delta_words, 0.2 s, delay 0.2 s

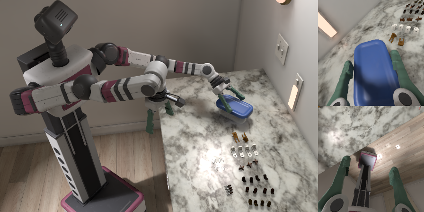R -50 799 800, 0 100 0, -63 0 -77, 100. L 298 1026 1118, 61 57 -55, -67 0 -74, 96. Camera 1104, -4 67 74, 100 7 0

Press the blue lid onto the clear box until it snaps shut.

R right 0 L down 6 tipaway 0 close 8
